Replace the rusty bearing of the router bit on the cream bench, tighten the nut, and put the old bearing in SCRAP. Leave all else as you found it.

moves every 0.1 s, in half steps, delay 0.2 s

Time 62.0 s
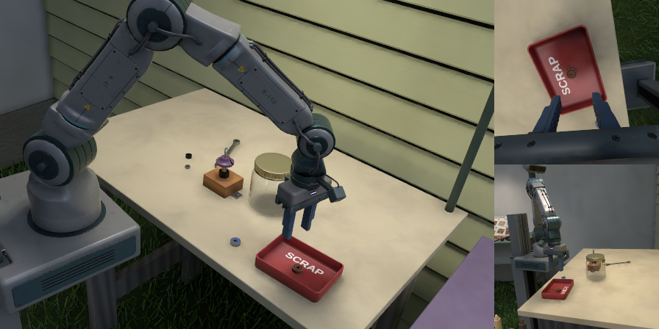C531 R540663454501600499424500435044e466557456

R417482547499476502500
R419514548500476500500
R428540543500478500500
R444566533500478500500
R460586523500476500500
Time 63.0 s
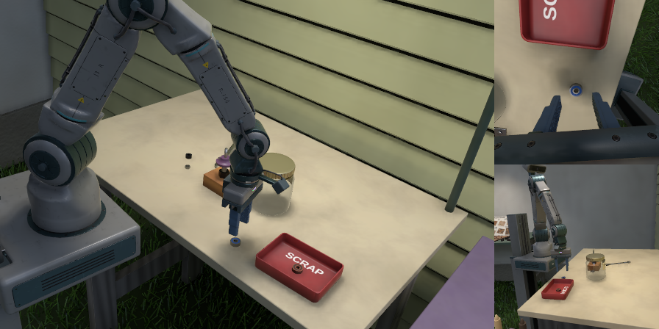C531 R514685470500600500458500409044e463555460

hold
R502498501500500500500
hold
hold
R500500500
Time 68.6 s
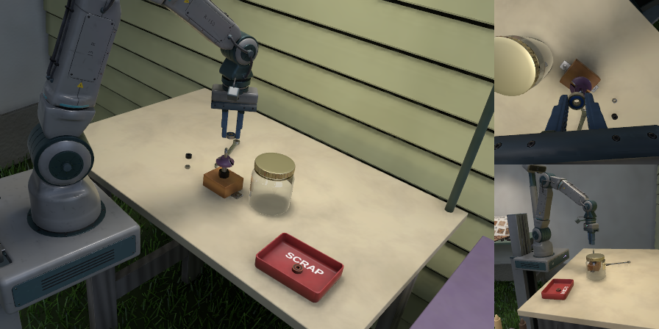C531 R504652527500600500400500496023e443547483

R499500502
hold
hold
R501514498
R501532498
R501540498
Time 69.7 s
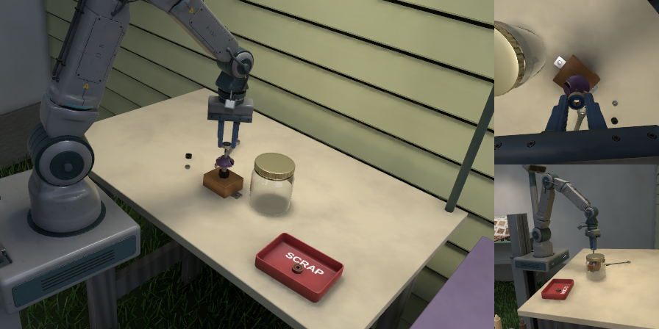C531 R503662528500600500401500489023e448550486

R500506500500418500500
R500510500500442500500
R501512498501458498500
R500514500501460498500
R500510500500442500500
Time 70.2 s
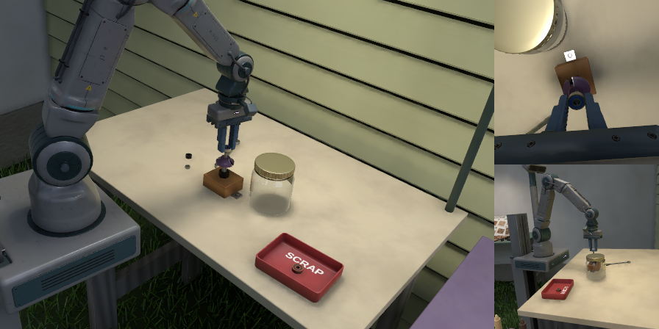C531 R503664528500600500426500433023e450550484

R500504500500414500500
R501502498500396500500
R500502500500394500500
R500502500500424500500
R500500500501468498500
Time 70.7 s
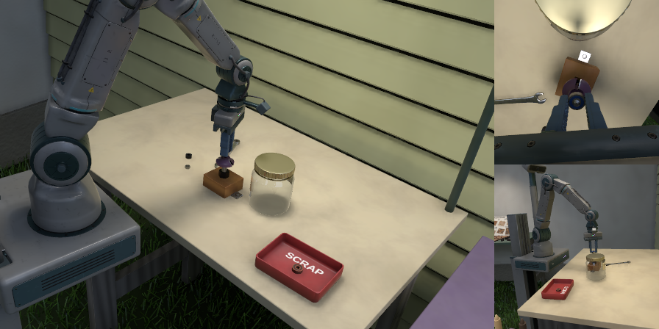C531 R503666528500600500490500401023e454551482

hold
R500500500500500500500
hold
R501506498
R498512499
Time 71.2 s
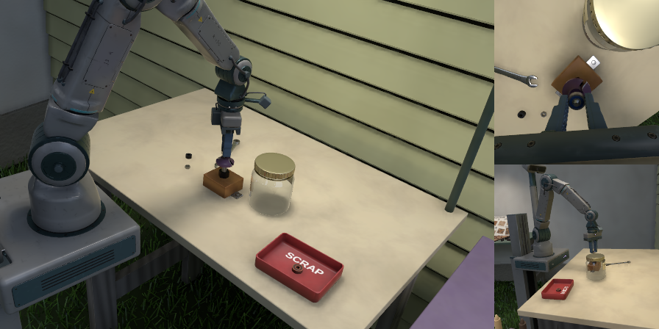C531 R503666528500600500514500401023e454551481

R500516500
R501512498500500500512
hold
R500502500
hold
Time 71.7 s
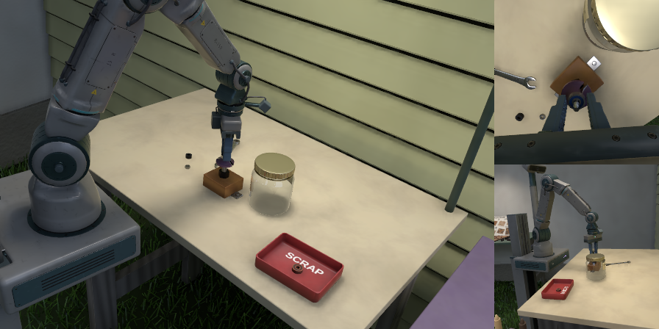C531 R504669528500600500514500401035e456552482

R500500500
hold
hold
R500478500500500500503
R498454504
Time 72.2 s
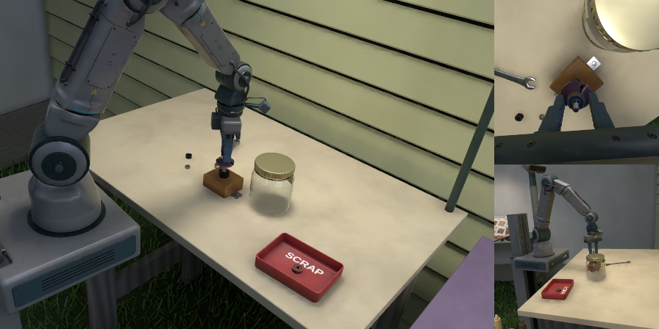C531 R503669528500600500514500401035e456552482

R483442521
R466446543
R452468563
R442490574
R439502579
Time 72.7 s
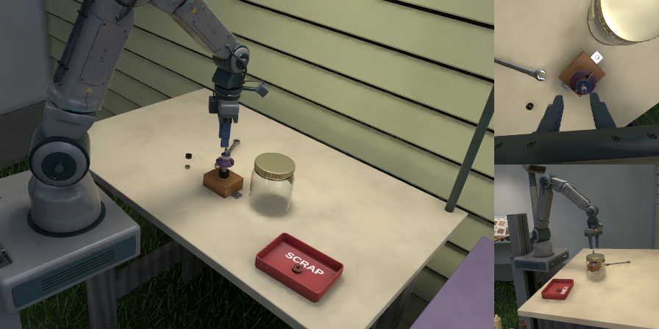C531 R499657534500600500514500401038e448549482

R441510580
R444526575
R446542570
R457562557
R468580542
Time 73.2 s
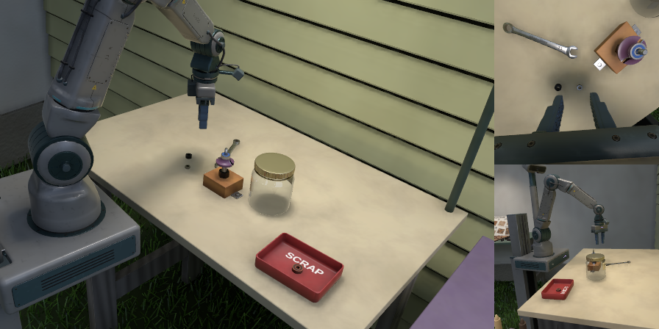C531 R483661556500600500514500401038e450552493

R482590524
R490590511e528536553
R496572505500500500500
R499550502
R501526498
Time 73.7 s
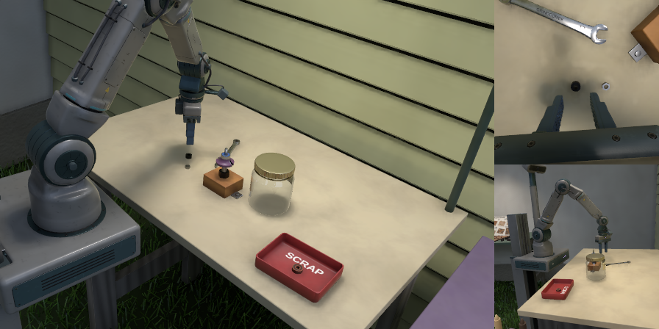C531 R476683564500600500514500401038e458561507

hold
hold
hold
R502512501500500500492
R502524501
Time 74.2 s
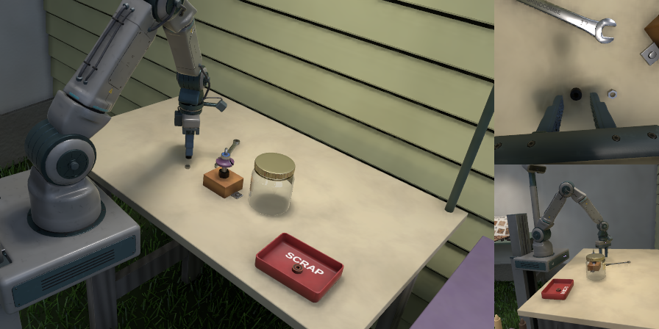C531 R476688564500600500514500401038e459563508

R501526503
R499520502
R500512500
R501504498
hold
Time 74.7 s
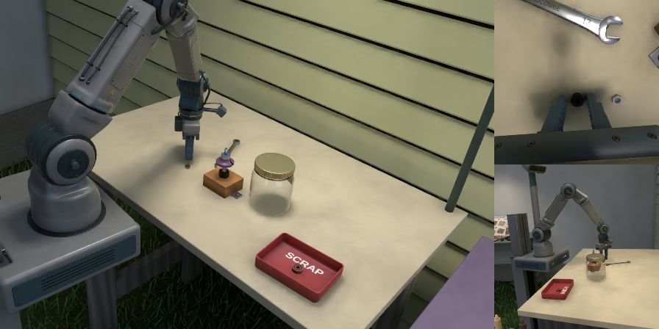C531 R476693564500600500514500401030e461566511

R500500500500500500470
R500500500
hold
hold
R500496500
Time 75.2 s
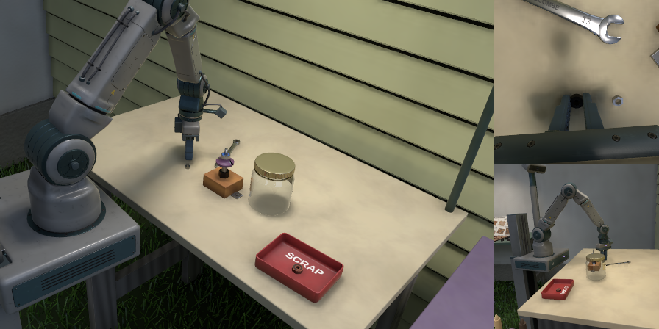C531 R477693564500600500514500401017e461566511

R500474500
R501446498
R503418493500502500500
R509402486500504500500
R517398475
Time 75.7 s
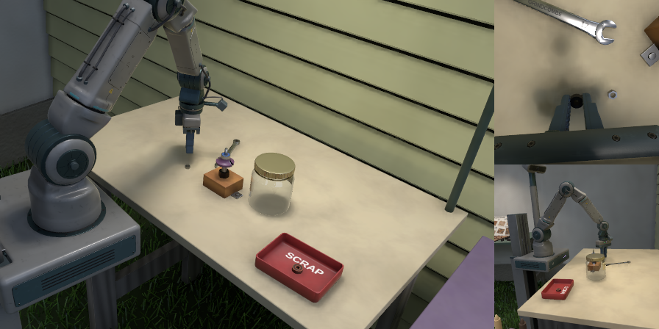C531 R477683564501600500513500401017e458560505

R526404464499502502500
R540418449499504502500
R548432437
R556452425500502500500
R562468419500502500500
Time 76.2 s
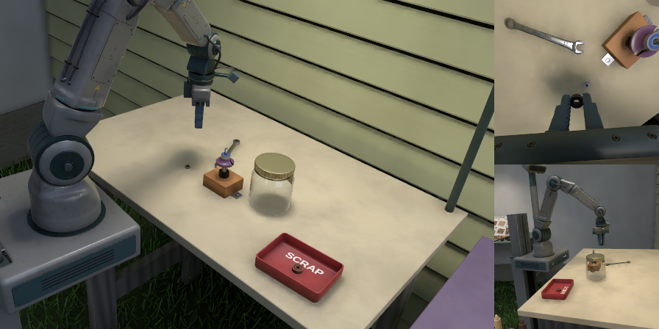C531 R486658552500600500510500401017e449551489

R565484416500504500500
R562494417
R549502435498502499500
R532506458
R516506481
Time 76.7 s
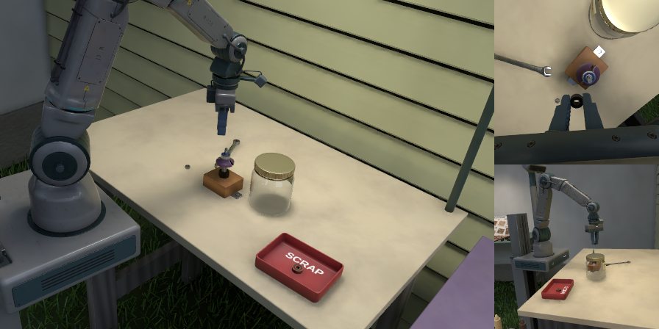C531 R501654531500600500508500400017e447548480

hold
hold
hold
R500500500
R500502500
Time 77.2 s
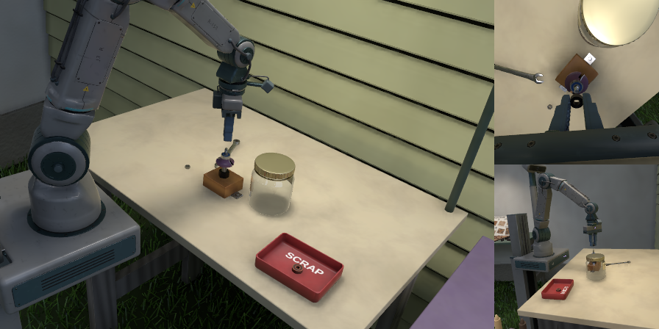C531 R503655528500600500507500400017e448548479

R500514500
R500528500
R500530500
R500526500500504500500
R500518500500516500500
R500512500500536500500
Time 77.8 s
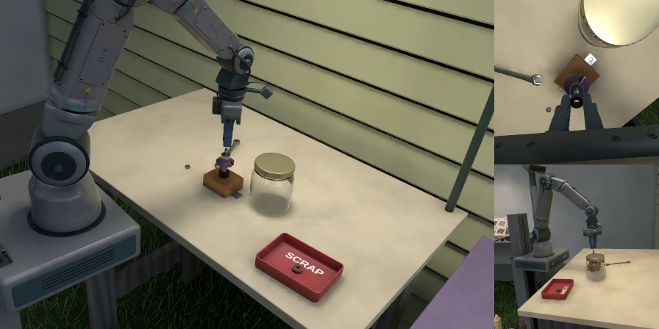C531 R503660528500600500507500400017e451550480

R500506500500566500500
R500504500500588500500
R500506500500576500500
R500512500500552500500
R500514500500540500500
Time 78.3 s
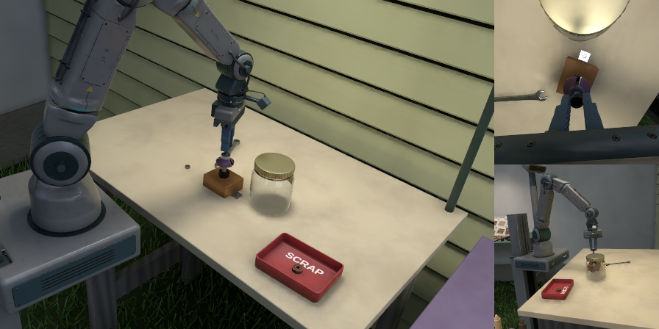C531 R503663528500600500455500411017e451550483

R500512500500544500500
R500508500500568500500
R500504500500592500500
R500500500500604500500
R500500500500600500500
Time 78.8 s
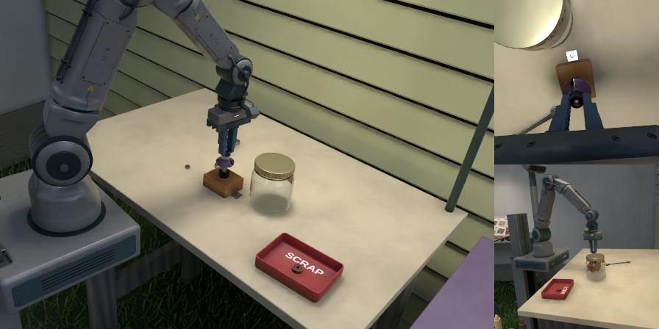C531 R503666528500600500415500447017e451551486

R500500500500564500500
hold
hold
R500500500500500500500
hold
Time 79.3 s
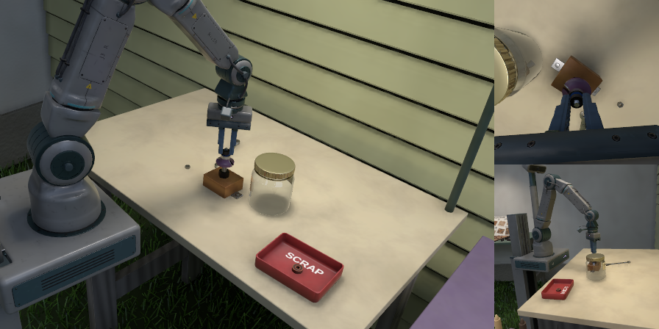C531 R503666528500600500400500502017e449550488

hold
R500504500
R500506500500500500511
R500506500
hold
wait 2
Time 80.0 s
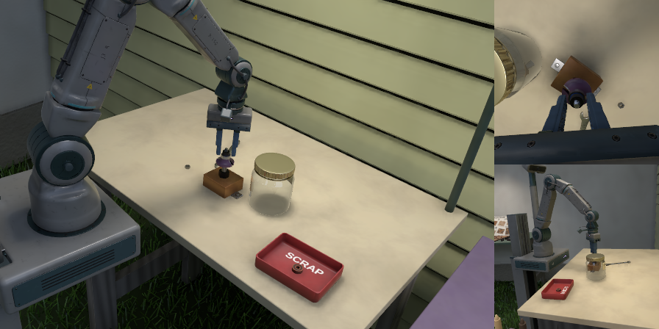C531 R503667528500600500400500502028e450551488

hold
R500476500500498500507
R496454503502496501500
R473450520502484501500
R447462541500472500500
R431484555498466499500
R427504560500464500500
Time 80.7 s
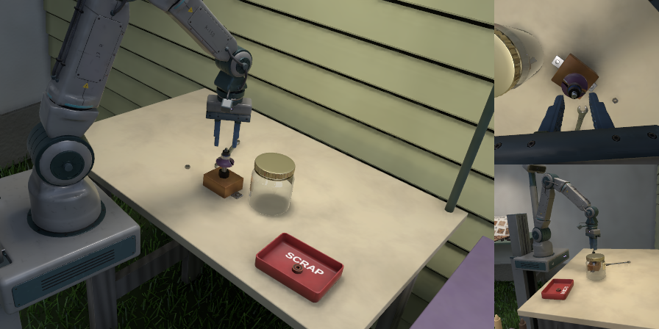C531 R500659531500600500400500493035e443548485

R431526555500464500500
R436546549500466500500
R450566540500466500500
R464580529500466500500
R481590517499466502500
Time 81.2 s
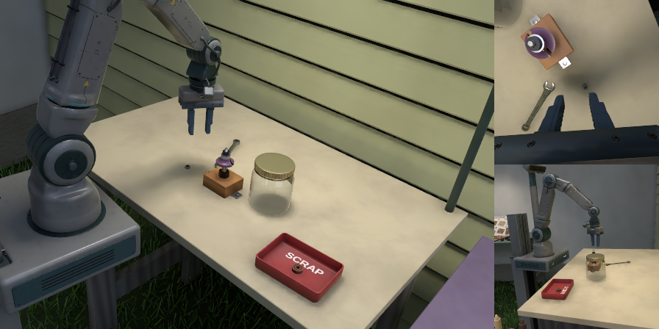C531 R481664546500600500408500461035e443550492

R490590506502468501500
R496574503502476501500
R500550500500484500500
R501526498
hold
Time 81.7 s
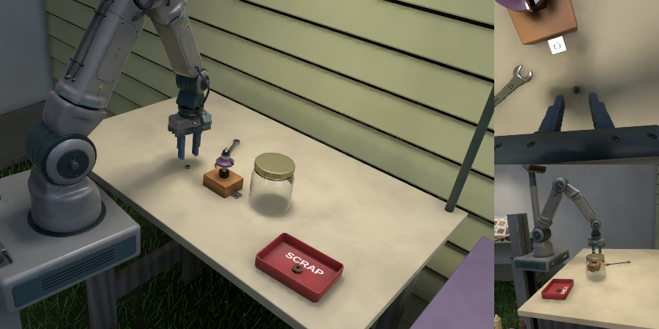C531 R477686549500600500422499437035e454558503

hold
hold
R499512502500500500492
R499522502
R500524500
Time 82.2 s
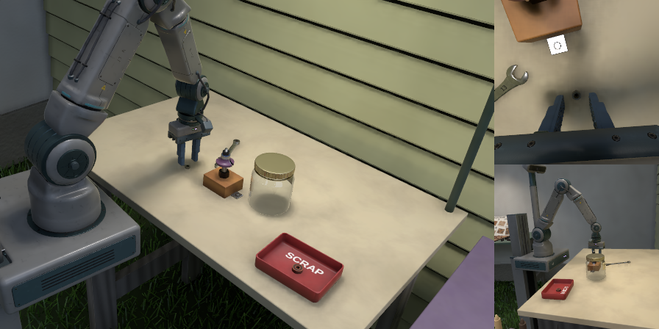C531 R477689549500600500423500436030e455558504

R500518500
R500510500
hold
hold
R500500500500500500473
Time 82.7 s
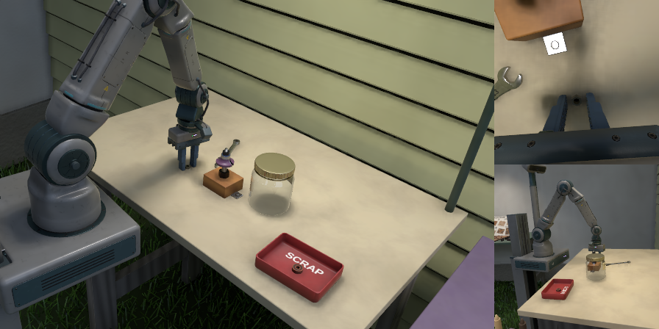C531 R477694550500600500423500436027e457561507

hold
hold
hold
R500496500500498500500
R501480498500490500500
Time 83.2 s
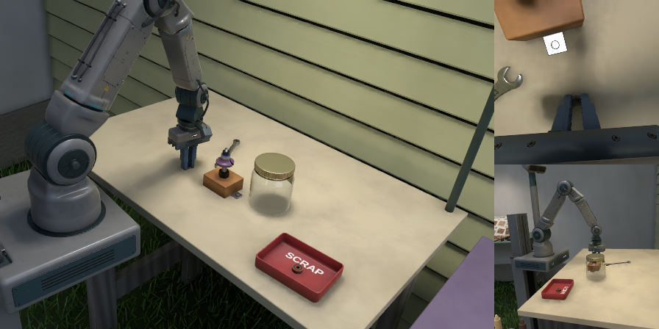C531 R477694550500600500423500436012e457561507

R501460498500480500500
R500450500500472500500
R500446500500466500500
R500444500500464500500
R501444498500466500500
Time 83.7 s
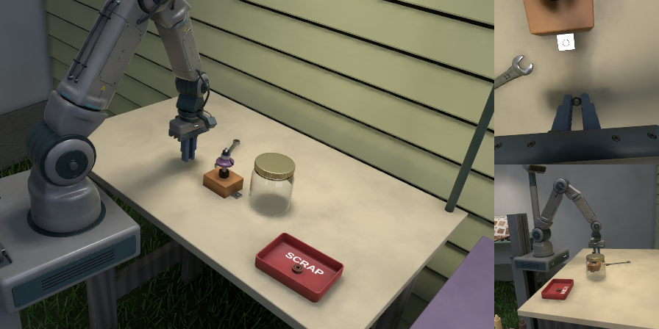C531 R477683550500600499438500422012e454556500

R504446497500466500500
R505446498502464501500
R510446494502464501500
R513448486500464500500
R519454483500464500500
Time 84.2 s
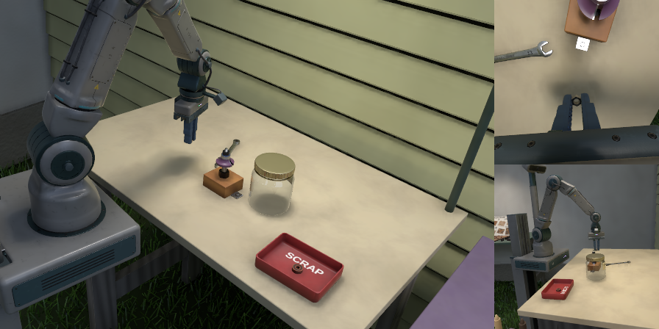C531 R478668549500600500467500405012e448551490

R527458482500464500500
R532464475500464500500
R535470470500464500500
R539478470500466500500
R543484467500466500500
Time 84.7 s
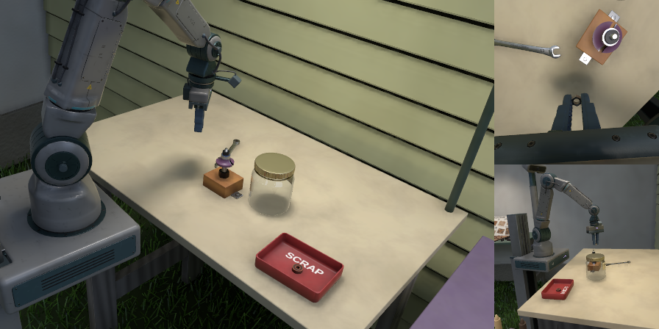C531 R486657542500600500501500400012e445548483

R543490465500464500500
R543494465498464499500
R543498467498464499500
R543500467501466498500
R536504471501470498500
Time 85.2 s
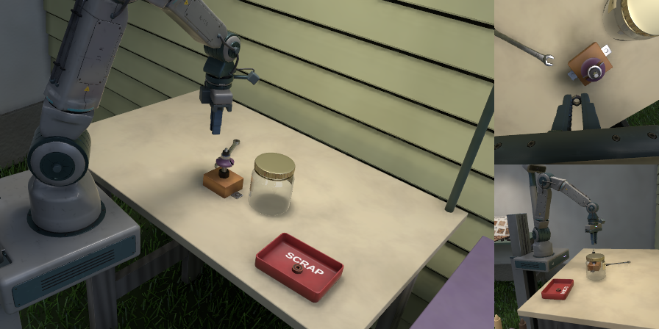C531 R497655533500600500534500406012e448548478

R527506476500476500500
R517506488
hold
hold
hold
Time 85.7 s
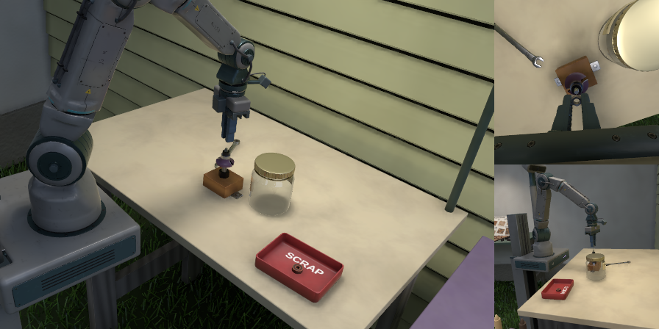C531 R504656528500600500550500413012e451549476

R498512499
R498524499500498500500
R499526502
R500522500500502500500
R500518500500518500500
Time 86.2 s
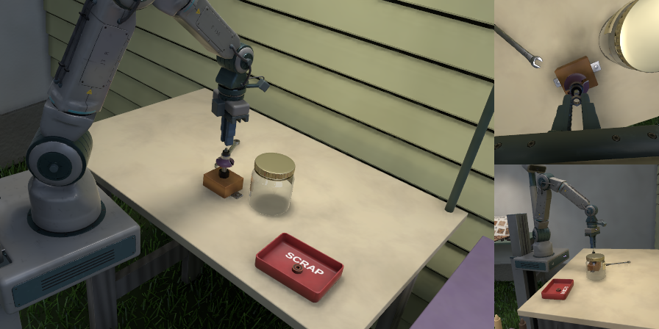C531 R503660528500600500550500414012e453550477

R500512500500536500500
R500506500500566500500
R500504500500586500500
R500504500500560500500
R500504500500530500500
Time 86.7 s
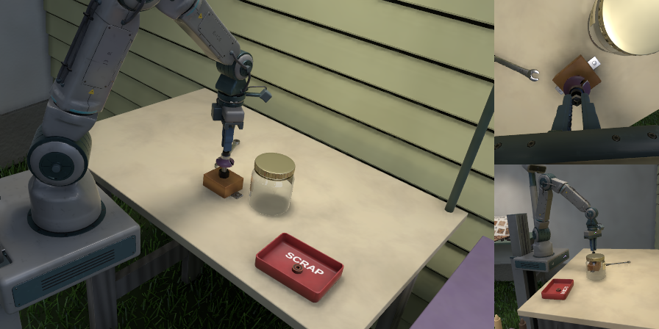C531 R503663528500600500506500400012e453550480

R500504500500548500500
R500502500500584500500
R500500500500602500500
R500500500500606500500
R500500500499606502500
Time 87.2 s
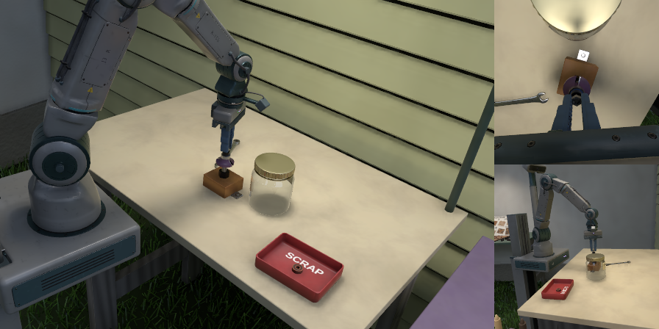C531 R503663528500600500447500415012e451550482

R500500500499606502500
R500500500500606500500
R500500500500606500500
R500500500499606502500
R500500500499608502500
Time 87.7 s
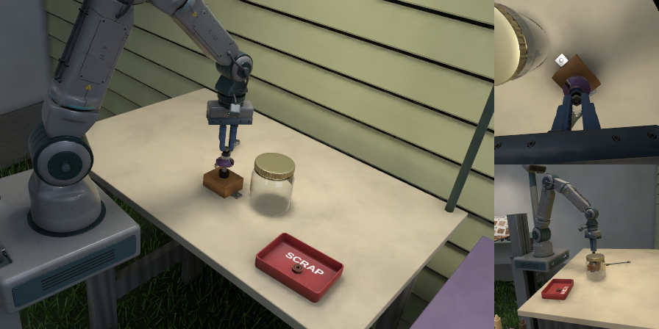C531 R503663528500600500400500499012e449550486

R500500500500608500500
R500500500500606500500
R500500500502606501500
R500500500502606501500
R500500500499606502500
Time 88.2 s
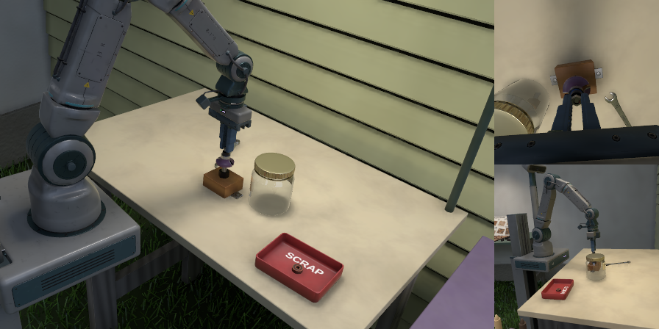C531 R503663528500600500446500584012e446550489

R498500499499606502500
R500500500500606500500
R500500500502608501500
R499500502502608501500
R499500502500606500500
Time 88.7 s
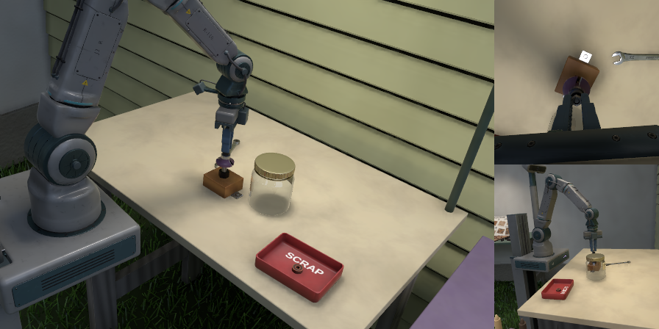C531 R503664528500600500543500590012e444550492

R499500502500606500500
R499500502500606500500
R499498502502606501500
R499498502502606501500
R499498502499606502500
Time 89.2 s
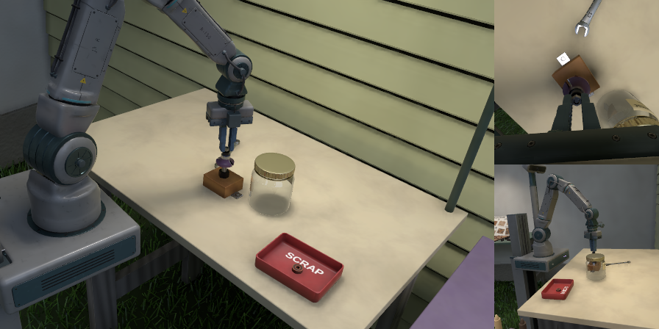C531 R503664528500600500599500512012e441550496

R499498502499606502500
R499498502500606500500
R501498503500600500500
R502498501502562501500
hold
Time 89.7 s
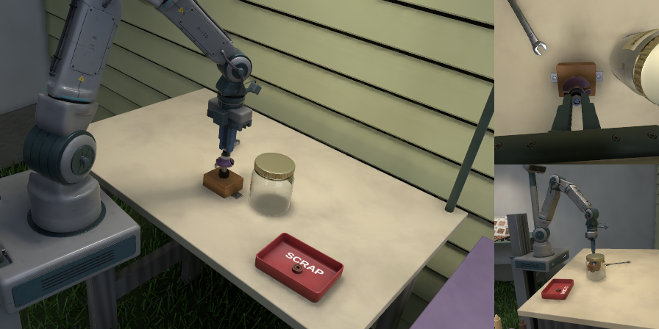C531 R503664528500600499565500424012e439551501

R502498501500502500500
hold
hold
R501498503501500498510
R501498503501500498509
hold
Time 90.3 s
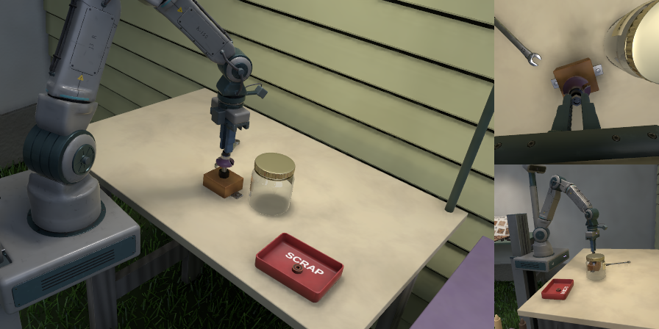C531 R503664528500600499558500418012e438551501

hold
R499500497500492500500
R499500497500452500500
R500500500500412500500
R501500498500394500500
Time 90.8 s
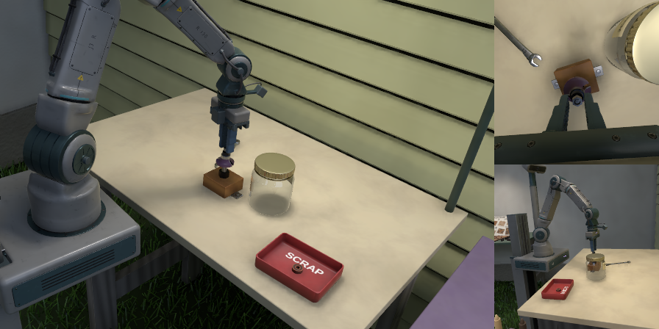C531 R503663528500600500563500422021e439551500

R500500500500390500500
R500500500500388500500
R500500500501388498500
R500500500501390498500
R500500500500390500500
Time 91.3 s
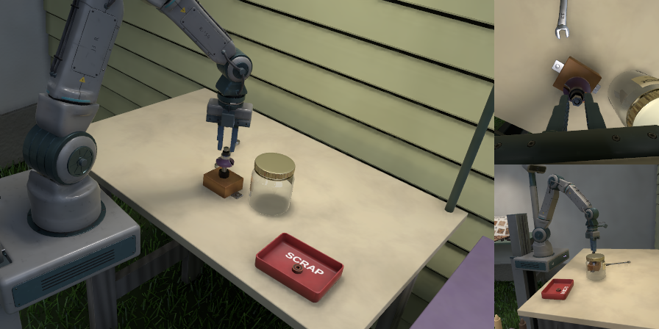C531 R503663528500600500599500512021e442550496

R500500500500390500500
R500500500500388500500
R500500500500388500500
R500500500500390500500
R500500500500390500500
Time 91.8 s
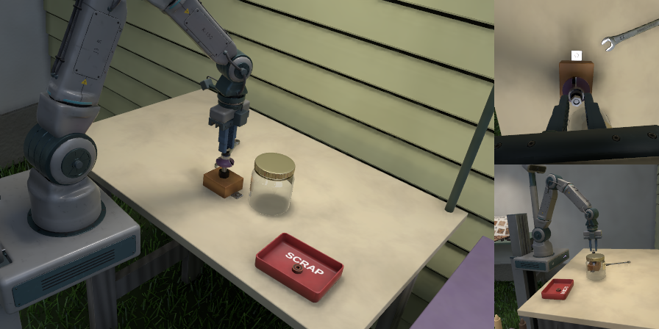C531 R503663528500600500539500592021e444550492

R501500498501390498500
R500500500501390498500
R500500500500388500500
R500498500500388500500
R501500498500390500500
